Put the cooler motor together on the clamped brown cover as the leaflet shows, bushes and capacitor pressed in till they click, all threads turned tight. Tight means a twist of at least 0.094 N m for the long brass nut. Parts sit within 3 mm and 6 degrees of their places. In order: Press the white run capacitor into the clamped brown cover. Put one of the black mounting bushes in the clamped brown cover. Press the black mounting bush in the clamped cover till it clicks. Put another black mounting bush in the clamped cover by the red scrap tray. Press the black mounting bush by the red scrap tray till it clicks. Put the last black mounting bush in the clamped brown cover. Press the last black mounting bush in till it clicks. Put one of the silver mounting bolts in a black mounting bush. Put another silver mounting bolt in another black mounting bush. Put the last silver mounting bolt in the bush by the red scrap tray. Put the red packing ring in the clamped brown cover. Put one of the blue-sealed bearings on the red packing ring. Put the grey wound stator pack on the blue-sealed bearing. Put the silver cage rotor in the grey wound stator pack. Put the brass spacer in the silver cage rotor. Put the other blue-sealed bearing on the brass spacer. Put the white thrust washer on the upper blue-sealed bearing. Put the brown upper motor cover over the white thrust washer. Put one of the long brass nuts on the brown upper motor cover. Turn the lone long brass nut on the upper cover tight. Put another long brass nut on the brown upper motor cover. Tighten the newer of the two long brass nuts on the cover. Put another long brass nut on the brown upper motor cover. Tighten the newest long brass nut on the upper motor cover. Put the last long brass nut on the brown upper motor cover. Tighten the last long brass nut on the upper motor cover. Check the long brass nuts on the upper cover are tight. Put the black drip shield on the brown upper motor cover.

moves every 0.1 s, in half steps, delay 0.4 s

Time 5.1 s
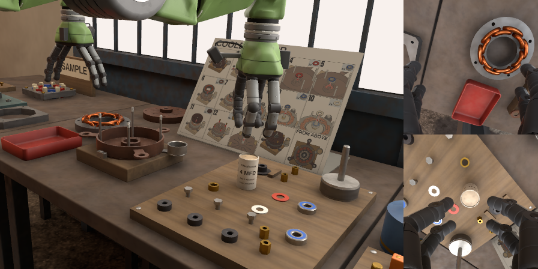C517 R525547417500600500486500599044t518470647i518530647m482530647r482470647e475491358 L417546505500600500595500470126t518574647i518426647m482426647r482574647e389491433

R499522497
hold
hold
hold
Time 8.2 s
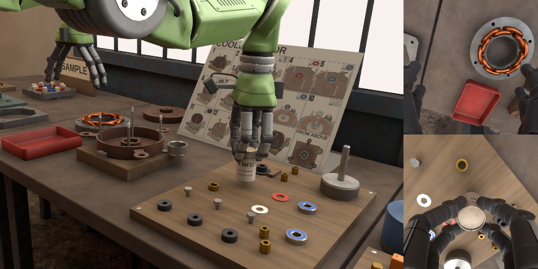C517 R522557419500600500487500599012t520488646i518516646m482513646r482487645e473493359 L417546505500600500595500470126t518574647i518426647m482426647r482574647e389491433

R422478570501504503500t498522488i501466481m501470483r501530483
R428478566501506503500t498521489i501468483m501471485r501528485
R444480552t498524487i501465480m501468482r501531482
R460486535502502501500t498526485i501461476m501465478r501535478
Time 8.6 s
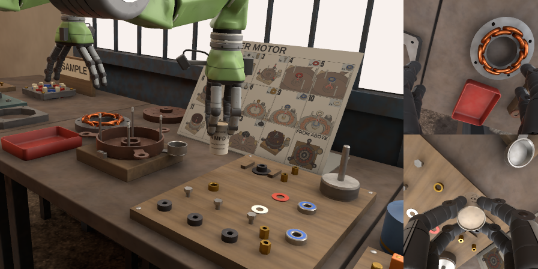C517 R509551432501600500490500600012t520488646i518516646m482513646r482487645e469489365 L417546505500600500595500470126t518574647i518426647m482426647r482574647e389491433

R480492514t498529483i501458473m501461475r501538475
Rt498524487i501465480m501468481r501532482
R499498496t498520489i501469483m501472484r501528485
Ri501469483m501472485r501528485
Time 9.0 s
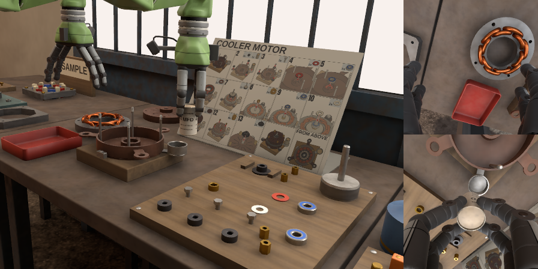C517 R495547446500600500493500600011t520488646i518516646m482513646r482487645e464483375 L417546505500600500595500470126t518574647i518426647m482426647r482574647e389491433

R499502497i501469483m501472485r501528485
R492522497i501469483m501472485r501528485
R486540497i501469483m501472485r501528485
R489542496i501469483m502472485r502528485
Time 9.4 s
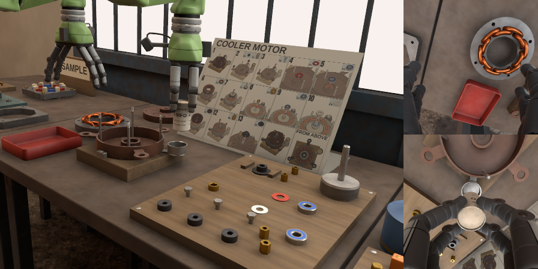C517 R492546448500600500494500600011t520488646i518515646m482513646r482487645e463482376 L417546505500600500595500470126t518574647i518426647m482426647r482574647e389491433

R497532497t497522488i502467481m502470483r502530483
R499524497502500501500t497525486i502463478m502467480r502533480
R501520498t497521489i502469483m502472484r502528485
R499512496i502469483m502472484r502528485
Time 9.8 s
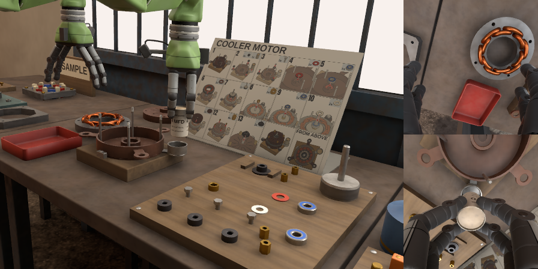C517 R490551448500600500494500600011t520488646i518515646m482513646r482487645e463484376 L417546505500600500595500470126t518574647i518426647m482426647r482574647e389491433

Rt498523487i502465480m502468481r502531482
R499502497t498526485i502462476m502465478r502535478
Rt497529483i502459473m502461475r502538475
R499500497i502459473m502461475r502538475
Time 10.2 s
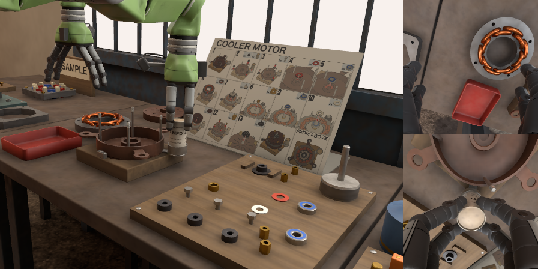C517 R490556449499600501494499600011t520488646i518515646m482513646r482487645e463486376 L417546505500600500595500470126t518574647i518426647m482426647r482574647e389491433

R499504497i502459473m502461474r502538475
R499510497i502459473m502461474r502538475
R499512496i502459473m502461474r502538475
R499514496i502459473m502462474r502538475
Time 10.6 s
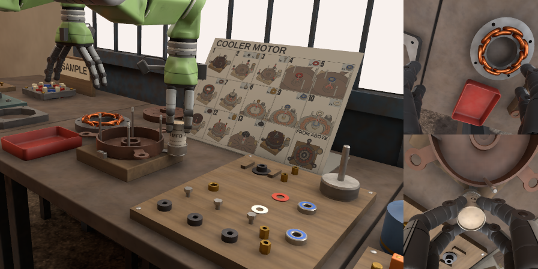C517 R490557449500600501494499600011t520488646i518515646m482513646r482487645e463486376 L417546505500600500595500470126t518574647i518426647m482426647r482574647e389491433

R499516497i502459473m502462474r502538475
R499516496i502459473m502462474r502538475
R498516495t497528483i502459473m502462474r502538475
Ri502459473m502462474r502538475
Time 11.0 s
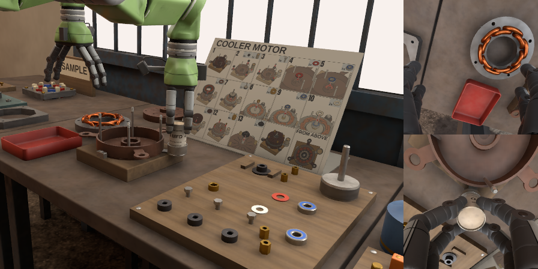C517 R490558449500600501494499600010t520489646i518515646m482513646r482487645e463486376 L417545505500600500595500470126t518574647i518426647m482426647r482574647e389491433

Ri502459473m502461474r502538475
Ri502459473m502462475r502538475
Ri502459473m502462475r502538475
Ri502459473m502462475r502538475
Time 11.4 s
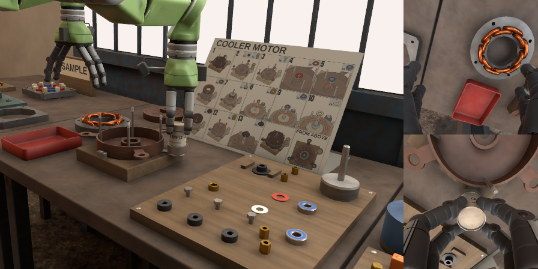C517 R490559449500600501494499600010t520489646i518515646m482513646r482487645e463486377 L417545505500600500595500470126t518574647i518426647m482426647r482574647e389491434

R499510496t498524486i503464479m503467481r503534480
Rt498516493i503474488m503477489r502525488
Rt499491505i502499503m502502503r502498504
Rt499458507i501531506m501539507r501467507
Rt499444502i500553502m500556502r500451504
Rt499457497i500550498m500550497r500455499
Rt499477494i500532494m500529494r500466494
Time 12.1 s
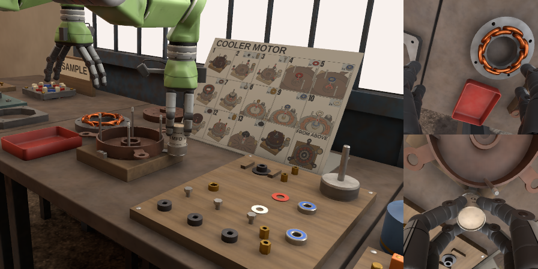C517 R490559449500600501494499600011t520488646i518515646m482513646r482487646e463487376 L417545505500600500595500470126t518574647i518426647m482426647r482574647e389491434

R498496495t500489496m500513496
Rm500505498
Rt500496499
Rr500499499
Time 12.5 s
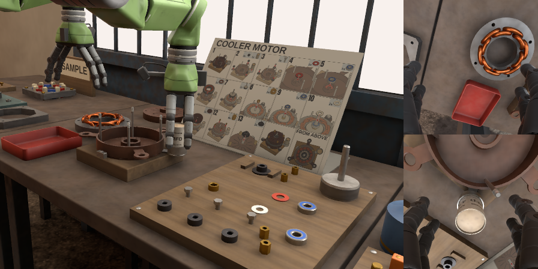C517 R490561449499600501494499600116t519433650i518565650m482566650r482440651e463487376 L417546505500600500595500470126t518574647i518426647m482426647r482574647e389491434

R501496498t500505500i500498500m500498500r500502500 L502498494
R502476494t500512500i500492500m500492500r500508500 L514498479
R503456484500504500500t500512500i500489500m500489500r500511500 L527498461
R510444455500516500500t500510499i500490499m500489499r500510499 L543496437
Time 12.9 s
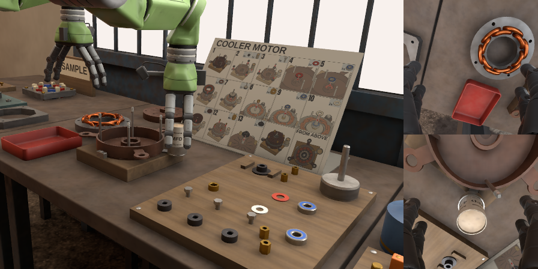C517 R490560448499600501494499600126t519424647i518574647m482574647r482426647e463487376 L417545505500600500595500470126t518574647i518426647m482426647r482574647e389491433

R514448422500526500500t500507500i500490499m500490499r500510499 L558496421
R521474397500534500500t500506500i500489500m500489500r500510500 L565496412
R526504384497538501500t500505500i500488500m500488500r500512500 L561496416500500500500
R527522380497540501500t500506500i500488500m500488499r500512500 L548498434
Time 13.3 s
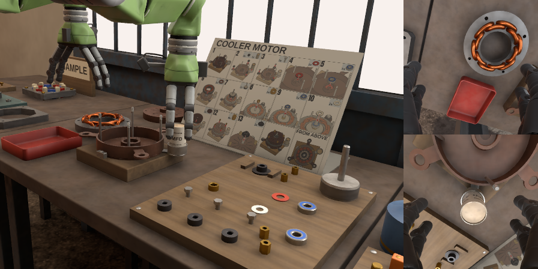C517 R491553445500600501499499600108t519438647i518562647m482562647r482438647e462487372 L423546498500600500595500470126t518574647i518426647m482426647r482574647e390493428

R526526382497540501500t500507500i500489495m500488495r500511496e485536416 L532500456
R524528383497540501500t500508500i500488490m500488489r500512491 L516500478
R524528383496540499500t500508499i500487485m500487486r500513485
R523526381496542499500t500509495i500489489m500489489r500511488
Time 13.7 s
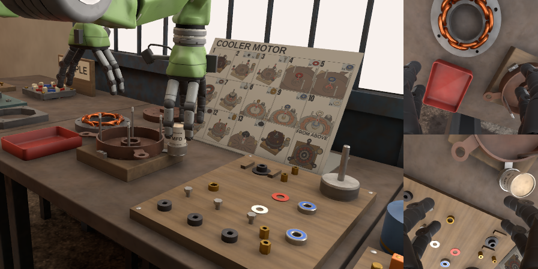C517 R496551422500600502525498597086t519446647i518548647m482548646r482451647e459493353 L435545481500600501595500470126t518574647i518426647m482426647r482574647e392495418

R523526381497542501500t500509492i500490494m500490495r500510493
R523528381497540501500t500509488i500497498m500498498r500503498
R522528383498540499500t500511488i500496499m500496499r500504499
R521526386498540499500t500510493m500498500r500503500
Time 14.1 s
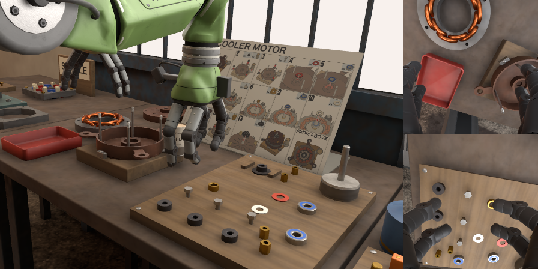C517 R501557397500600501553499585058t519457645i518531633m482531632r482468633e453499335 L438545478500600500595500470126t518574647i518426647m482426647r482574647e392496417

R498500499500500500500t500508497
Rt500497502i500496499m500496499r500504499
R495492528t500500499i500496499m500496499r500504499
hold
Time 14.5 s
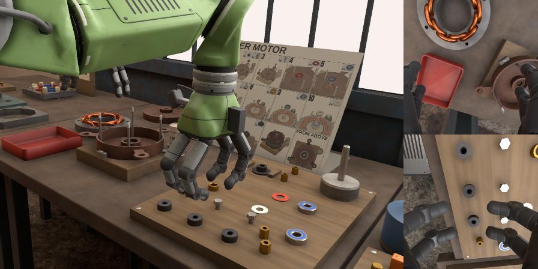C517 R506562372500600501575500566039t519471631i518526631m482526630r482474631e446501323 L438545478500600500595500470126t518574647i518426647m482426647r482574647e392496417

Rr500502499
Rt500501500i500502501m500503501r500498501
R498512495500512500500t500503501i500503501r500497501 L491498507
R494532494500528500500 L478498526
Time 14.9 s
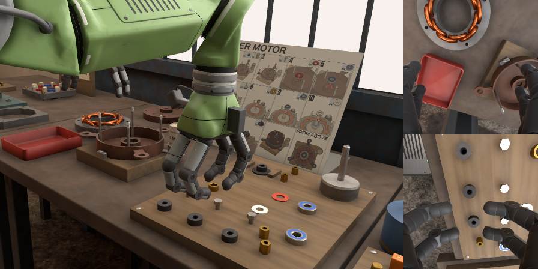C517 R505561378500600501570500571035t519472631i518522630m482522630r482478630e448500325 L438545479500600500595500470126t518574647i518426647m482426647r482574647e392496417

R491548495498532499500t500502500m500501500 L459500549
R493558495498522499500 L444500569
R497554497500512500500 L434498579
R497546497 L434496581
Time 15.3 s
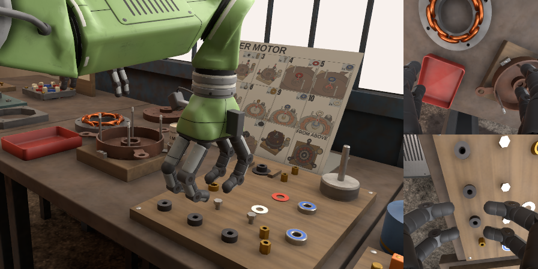C517 R504564378500600501577500564033t519475631i518524630m482524631r482476631e447501325 L436545481500600500595500470126t518574647i518426647m482426647r482574647e392496419

R499528497 L442496569
L458498549
L476498527
R499500497 L490498509
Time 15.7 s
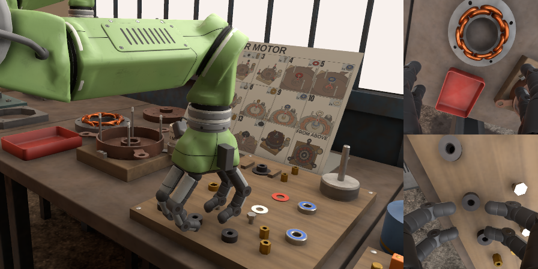C517 R503576377499600500584501555033t519476631i518525630m482524631r482476631e448504325 L423545497500600499595500470126t518574647i518426647m482426647r482574647e390493428

hold
hold
Rt500501500
Rt500505500i500495500m500495500r500505500
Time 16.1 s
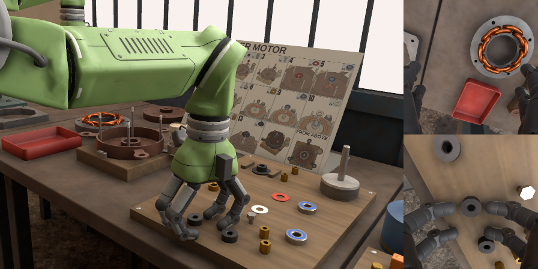C517 R503577377500600500584500555033t519476631i518525630m482524630r482476631e447504325 L417545505500600499595500470126t518574647i518426647m482426647r482574647e389491433

R500502500
Rt500504500i500495500m500495500r500505500
R501500498t500502500i500495500m500495500r500505500
Rt500502500i500495500m500495500r500505500
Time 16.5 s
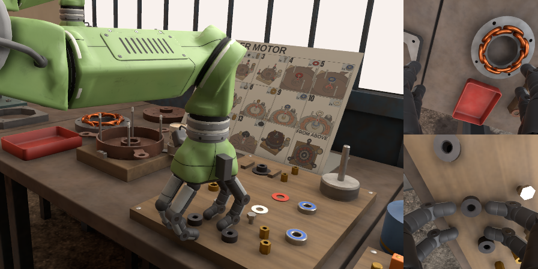C517 R503577377500600500584500555030t519477631i518524630m482523630r482476631e447504325 L417545505500600500595500470126t518574647i518426647m482426647r482574647e389491433

Rt500499500i500498500m500495500r500505500
Rt500497500i500501500m500495500r500505500
Rm500495500r500505500
Rm500495500r500505500
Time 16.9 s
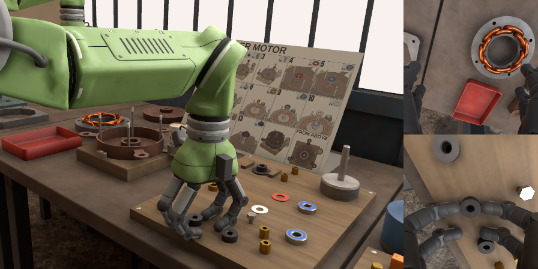C517 R504577377500600500584500555021t519481631i518518630m482517630r482483630e448504325 L417545505500600500595500470126t518574647i518426647m482426647r482574647e389491433

Rm500495500r500505500
Rm500495500r500505500
Rm500495500r500505500
R500502500t500503500i500499500m500499500r500501500
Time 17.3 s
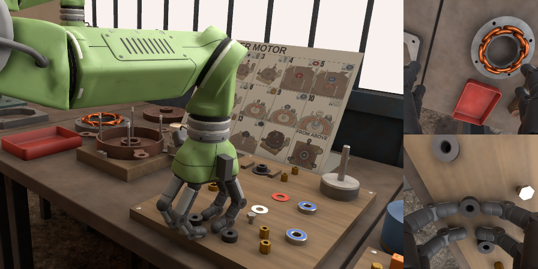C517 R504577377500600500584500555024t519479630i518519630m482512630r482488630e448504325 L417545505500600500595500470126t518574647i518426647m482426647r482574647e389491433

Rt500506499i500495498m500497498r500503498
R499500497t500508498i500492497m500494496r500506496
Rt500507497i500491496m500493495r500508495
Rt500506498m500493496r500507496
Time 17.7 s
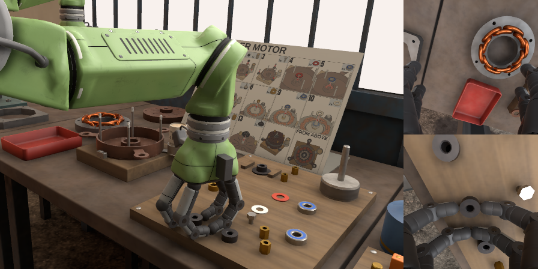C517 R504577377500600500584500555023t519479630i518519630m482507630r482493631e448504325 L417545505500600500595500470126t518574647i518426647m482426647r482574647e389491433

R500500500t500506498i500491497r500508497
Rm500493497
R501502498r500507496
hold
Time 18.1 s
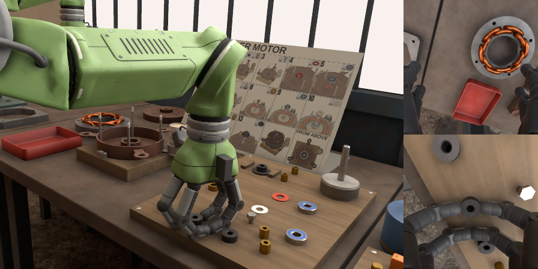C517 R503577377500600500584500555018t519483630i518517630m482506629r482494629e448504325 L417545505500600500595500470126t518574647i518426647m482426647r482574647e389491433

R499502497
hold
hold
hold
hold
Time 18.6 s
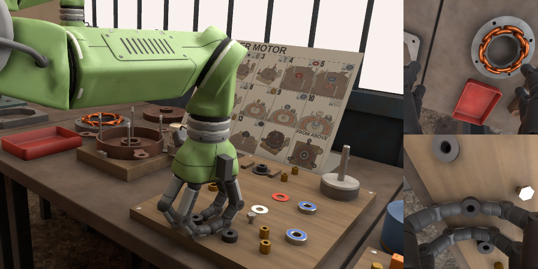C517 R504577377500600500584500555018t519483630i518517630m482506630r482494630e448504325 L417545505500600500595500470126t518574647i518426647m482426647r482574647e389491433

R499500497
hold
hold
R501502498
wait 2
R499488497
R497474503
R486460523
R471454547
R453458573
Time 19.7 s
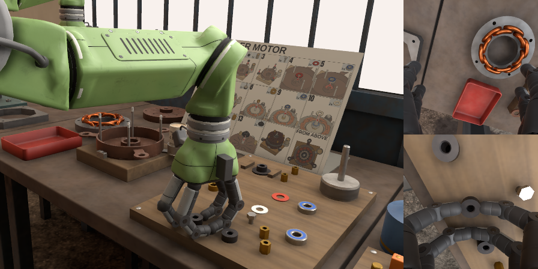C517 R504577377500600500584500555018t519483630i518517630m482506630r482494630e448504325 L417545505500600500595500470126t518574647i518426647m482426647r482574647e389491433

R442466594
R436472603500498500500
R436474605
R436476603
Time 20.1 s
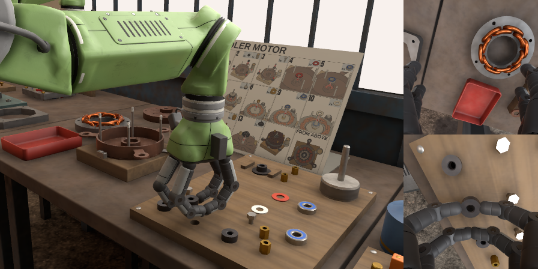C517 R500570383500600500584500555018t519483631i518517630m482506630r482494630e448502326 L417545505500600500595500470126t518574647i518426647m482426647r482574647e389491433

R438478599
R451480578
R464486553
R483492526
